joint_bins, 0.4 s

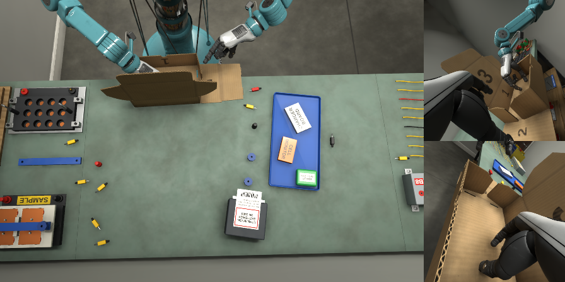R joints 32 19 -48 93 43 -62 -18, 440 -27 18, 0 0 -100, 47 88 0, 19, tips 15 24 125, 15 73 126, 7 44 74. L joints -4 55 -16 117 98 -32 -60, 383 196 108, 28 -39 -88, -44 76 -48, 70, tips 15 10 123, 16 -105 124, 6 -44 74. Torso joints 354. Base. Camera 898 159 1007, -24 1 -97, 2 100 0

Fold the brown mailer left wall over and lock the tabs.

128 128 128 128 128 128 128 49 128 128 127 128 126 128 128 128 128 101 104 149 112 175 123 105 109 128 117 129 128 141 129 128 128 128 128 128 128 128
